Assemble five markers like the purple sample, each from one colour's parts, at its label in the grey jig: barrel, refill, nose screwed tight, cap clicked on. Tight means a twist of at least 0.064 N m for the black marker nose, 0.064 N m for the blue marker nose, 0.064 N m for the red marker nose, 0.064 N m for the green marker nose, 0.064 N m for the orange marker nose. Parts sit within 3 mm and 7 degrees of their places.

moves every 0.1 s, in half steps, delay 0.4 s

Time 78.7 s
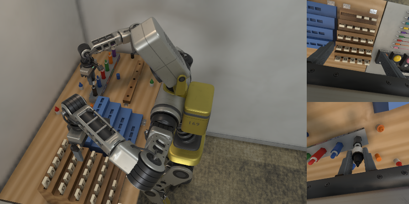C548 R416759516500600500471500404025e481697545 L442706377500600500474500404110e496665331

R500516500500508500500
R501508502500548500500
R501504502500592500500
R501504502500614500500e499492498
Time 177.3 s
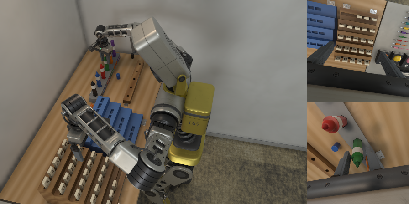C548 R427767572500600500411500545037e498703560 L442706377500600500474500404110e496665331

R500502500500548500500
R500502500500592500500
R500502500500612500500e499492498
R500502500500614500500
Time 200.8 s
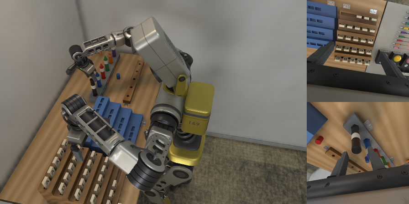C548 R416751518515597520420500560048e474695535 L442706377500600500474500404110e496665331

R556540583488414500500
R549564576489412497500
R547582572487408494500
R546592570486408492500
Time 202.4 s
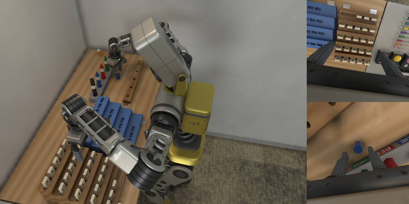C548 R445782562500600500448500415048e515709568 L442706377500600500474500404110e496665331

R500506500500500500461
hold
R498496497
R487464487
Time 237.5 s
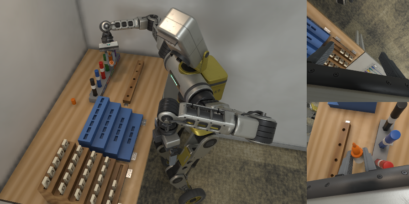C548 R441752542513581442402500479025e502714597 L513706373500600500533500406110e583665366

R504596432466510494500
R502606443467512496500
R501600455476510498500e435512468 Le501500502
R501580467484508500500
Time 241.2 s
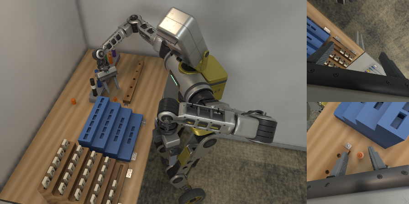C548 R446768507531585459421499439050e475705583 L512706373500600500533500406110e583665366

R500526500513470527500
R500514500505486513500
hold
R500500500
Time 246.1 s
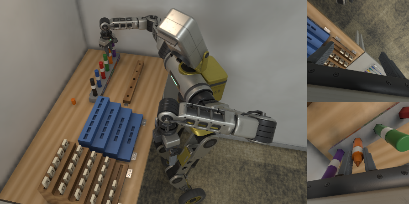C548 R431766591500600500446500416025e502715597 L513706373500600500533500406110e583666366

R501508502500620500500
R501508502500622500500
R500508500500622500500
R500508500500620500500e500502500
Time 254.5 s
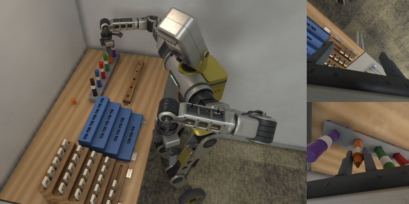C548 R431768591500600500537500407025e503715597 L513706373500600500533500406110e583665366

R500500500500386500500
R500500500500382500500
R500500500500380500500
R498498501500380500500e502504499
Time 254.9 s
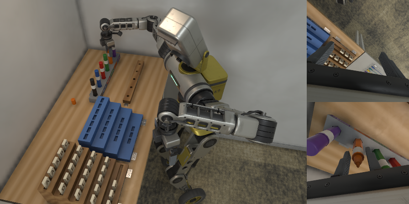C548 R431767591500600500551500414037e503715597 L513706373500600500533500406110e583665366

R500500500500380500500
R500500500500380500500
R500500500500380500500
R500500500500380500500
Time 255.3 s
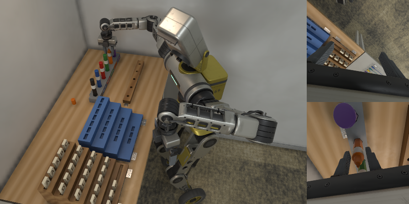C548 R431767591500600500600500495037e503715597 L513706373500600500533500406110e583665366

R500500500500380500500e499506498
R500500500500380500500
R500500500498380501500
R500500500500380500500
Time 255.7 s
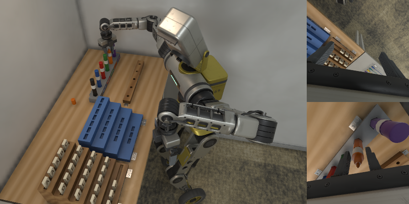C548 R431767591500600500566500575037e502715597 L513706373500600500533500406110e583665366

R500500500500380500500
R500500500500380500500e499506498
R500500500500380500500
R500500500498380501500
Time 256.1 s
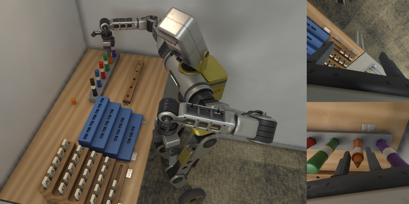C548 R431767591500600500483500599037e502715597 L513706373500600500533500406110e583665366

R500502500500380500500
R500500500500380500500
R500498500500380500500
R500500500500390500482e499506498
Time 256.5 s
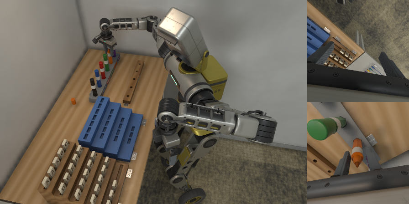C548 R431767591500600500413500549037e502716597 L513706373500600500533500406110e583665366

R500500500500430500500
R500500500500474500500
hold
R500500500500508500492
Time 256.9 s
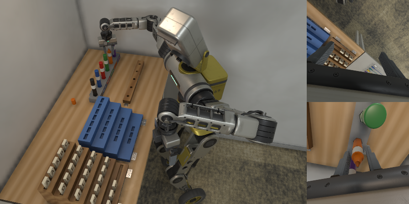C548 R431767591500600500407500463036e503715597 L513706373500600500533500406110e583665366

R500500500500550500500
R500500500500594500500
R500500500500616500500
R500500500500620500500
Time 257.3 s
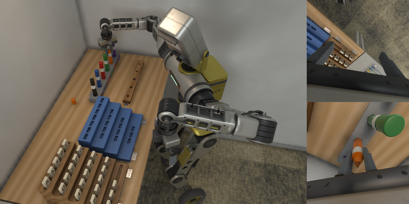C548 R431767591500600500416500445025e503716597 L513706373500600500533500406110e583665366

R500500500500620500500e502506499
R500500500500620500500
R498500501500620500500
R498500501500620500500
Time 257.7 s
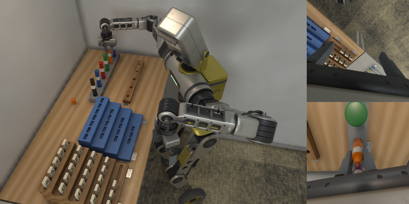C548 R431767591500600500401500511025e502715597 L513706373500600500533500406110e583665366

R500500500501620502500
R500500500503620501500e502506499
R498500501500620500500
R498500501500620500500
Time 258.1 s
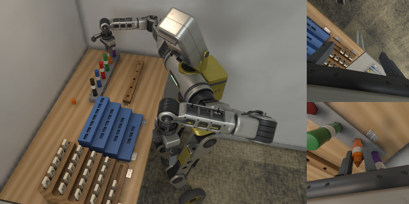C548 R431767591501600499446501584025e502715597 L513706373500600500533500406110e583665366

R498500501503620501500
R500500500503620501500e500502500
R498500501500620500500
R498500501500620500500
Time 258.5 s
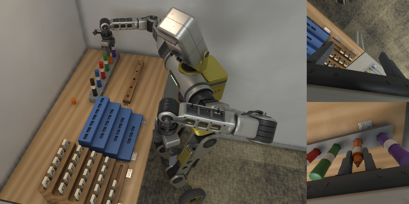C548 R431767591500600499532501595025e502715597 L513706373500600500533500406110e583665366

R500500500502620499500e502502499
R500500500503620501500
R500500500500620500500
R501502502500620500500e502506499
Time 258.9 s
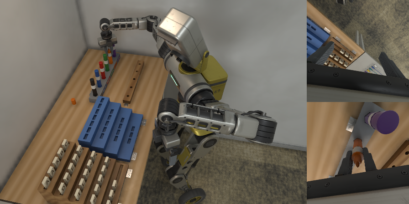C548 R431767591500600499594500535025e502715597 L513706373500600500533500406110e583665366

R500500500500620500500
R500500500500612500500
R500500500500570500500
hold
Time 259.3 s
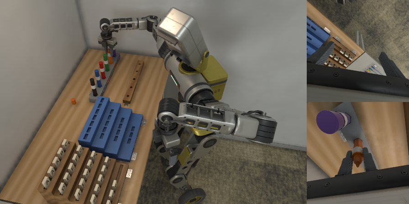C548 R431767591500600500586500449025e503715597 L513706373500600500533500406110e583665366

R500500500500504500500
hold
hold
R500500500500500500512
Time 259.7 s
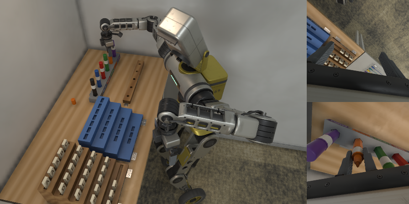C548 R431767591500600500538500407025e503716597 L513706373500600500533500406110e583665366

hold
hold
hold
R500500500500492500500
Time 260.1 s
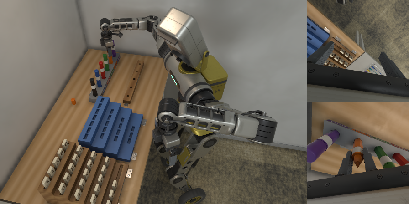C548 R431767591500600500537500407025e503716597 L513706373500600500533500406110e583665366

R500500500500452500500
R500500500500408500500
R500500500500388500500e499506498
R498500501500386500500
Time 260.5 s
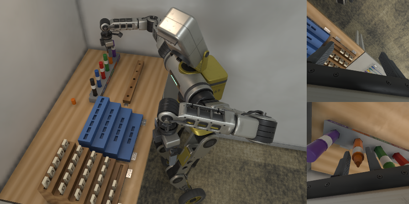C548 R431767591500600500538500407037e503716597 L513706373500600500533500406110e583665366

R500500500500386500500
R500500500500384500500
R500500500500384500500
R500500500500384500500e502506499
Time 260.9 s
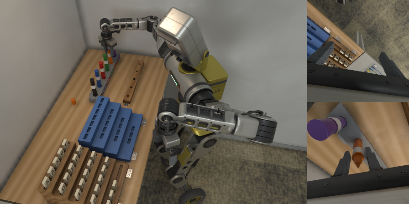C548 R431767591500600500587500450037e503716597 L513706373500600500533500406110e583665366

R500500500501384502500
R500500500500386500500
R500502500500386500500
R500500500500384500500
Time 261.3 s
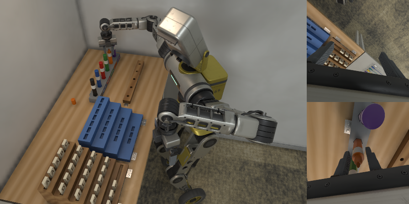C548 R431767591500600500594500533037e502715597 L513706373500600500533500406110e583665366

R500500500500384500500
R500500500500384500500e502504499
R500500500500384500500
R500500500500386500500
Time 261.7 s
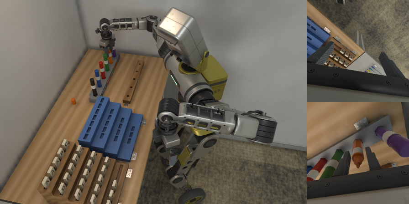C548 R431768591500600500536500593037e502715597 L513706373500600500533500406110e583665366

R500500500500386500500
R500500500500384500500e502506499
R500500500500384500500
R500500500500392500482
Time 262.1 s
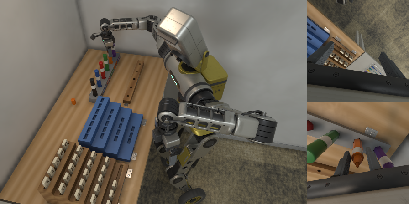C548 R431768591500600500453500588037e502715597 L513706373500600500533500406110e583665366

R500500500499432498500
hold
hold
R500500500500508500492
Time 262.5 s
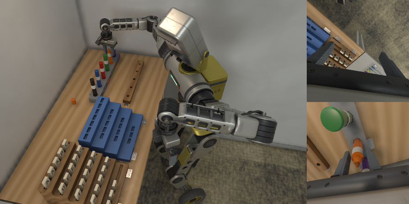C548 R431767591500600500403500523034e503716597 L513706373500600500533500406110e583665366

R500500500500548500500
R500500500500590500500
R500500500500610500500e502506499
R500500500500614500500
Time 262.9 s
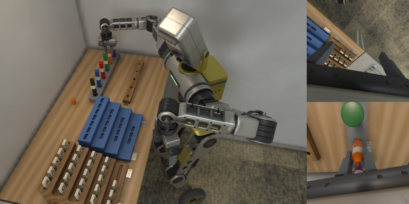C548 R431767591500600500400500504025e502715597 L512706373500600500533500406110e583665366

R500500500500616500500
R499500498501616502500
R499500498501616502500
R500500500500616500500e502504499
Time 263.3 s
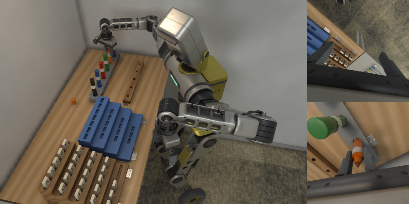C548 R431768591500600500423500564025e502715597 L513706373500600500533500406110e583665366

R498500501498616501500
R498500501501616502500
R497500499501614502500
R498500501501614502500e502506499
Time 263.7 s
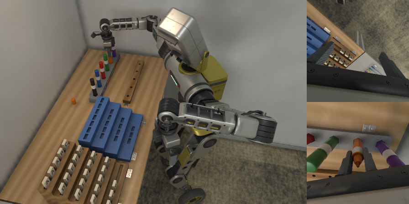C548 R431768591501600500498500600025e502715597 L513706373500600500533500406110e583665366

R498500501501616502500
R498500501501616502500
R498500501502616499500
R498500501500616500500e502506499
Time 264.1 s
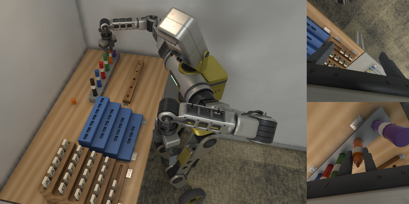C548 R431768591501600500574500567025e502715597 L513706373500600500533500406110e583665366

R498500501501614502500
R500500500503614501500
R500500500502616499500
R498500501500608500500
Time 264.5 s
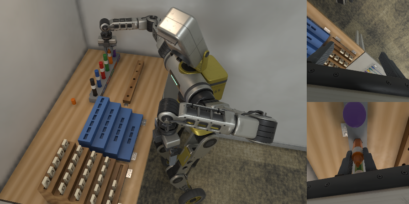C548 R431768591501600499599499487025e502715597 L513706373500600500533500406110e583665366

R499500503500568500500
R501500502500526500500
R500500500
hold
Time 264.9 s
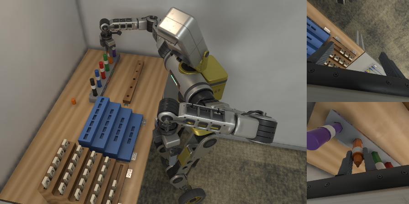C548 R431768591500600500556500417025e502715597 L512706373500600500533500406110e583665366

R500500500500502500519
hold
hold
hold
R500494500
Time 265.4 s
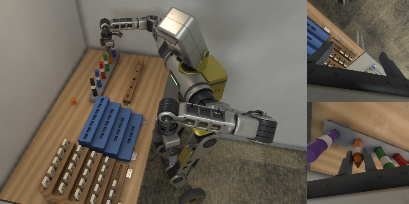C548 R431768591500600500538500408025e503715597 L513706373500600500533500406110e583665366

R499464498500498500500e496508498
R496432493501496502504e492502498
R485420474499488505500
R473428451495480507500
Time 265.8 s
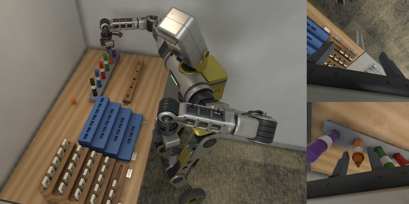C548 R431768591500600500537500407044e503715597 L513706373500600500533500406110e583665366

R459454427493478509500
R449480409494476510500
R443494399494474510500
R441500395493474509500
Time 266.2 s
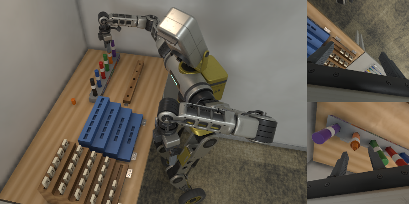C548 R428754587497600499543500410048e501715597 L513706373500600500533500406110e583665366

R442508397492476510500
R444520401490476511500
R446538404490474511500
R447552406492474510500e444478456
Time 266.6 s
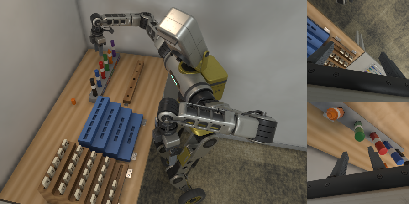C548 R417749567491599493559500419048e492707593 L513706373500600500533500406110e583665366

R448560408491474508500e444486452
R447560410489474509500
R447562410489474509500
R446560409489474509500
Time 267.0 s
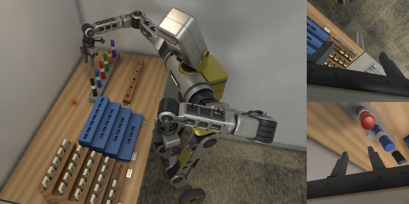C548 R405755546486598485573500432048e480701586 L513706373500600500533500406110e583665366

R447560410488476507500
R450556415490476506500
R458548429491482505500
R469538447493488504500
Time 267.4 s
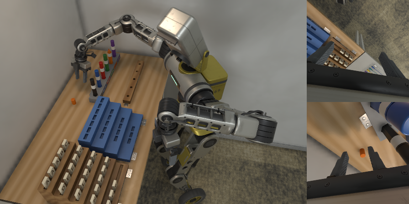C548 R394768525485596475585500448048e467700574 L513706373500600500533500406110e583665366

R481520472
R493506492499498503500
hold
hold
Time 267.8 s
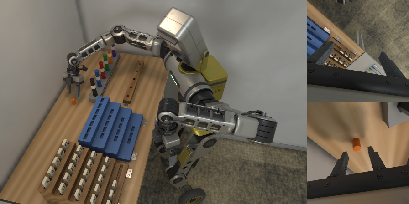C548 R385779508487593466592499461048e455708558 L512706373500600500533500406110e583665366

hold
hold
hold
hold
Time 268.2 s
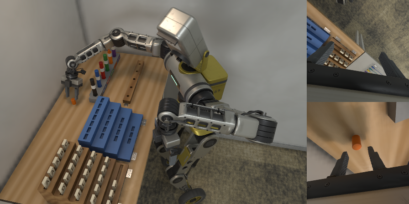C548 R383781506486593465593500463048e454710555 L513706373500600500533500406110e583665366

hold
R498522501
R498544501
R499544498
R501530497500500500460
R500514500500500500460
R500504500500500500467
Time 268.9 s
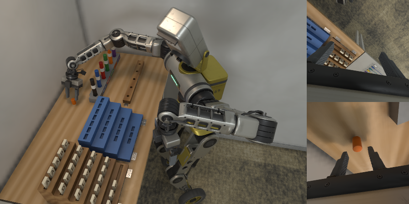C548 R383784506486593465593500463048e454711554 L513706373500600500533500406110e583665366

hold
R500500500
R501496502
R502488503
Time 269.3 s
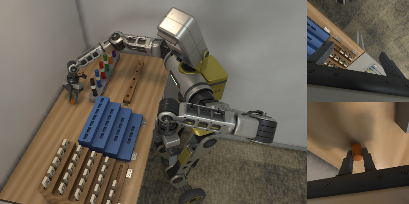C548 R383789506486593465593500463023e453714553 L513706373500600500533500406110e583665366

R511466519500498500500
R522444541500494500500
R535430563500492500500
R544428579500492500500
R550428585499492498500
R551430586499490498500
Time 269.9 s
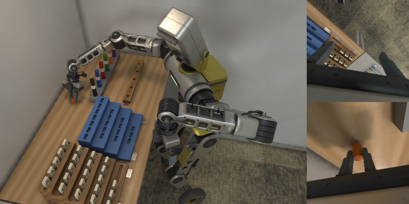C548 R384786508486593465593500464023e454712555 L512706373500600500533500406110e583665366

R550438589499490498500
R553444594502492499500
R554448596502492499500
R554448596499490498500
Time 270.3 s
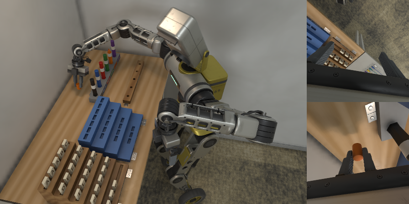C548 R393771524488593464595501469023e464705572 L513706373500600500533500406110e583665366

R555450598499490498500
R556454599500492500500
R557460601500492500500
R558470603502490499500
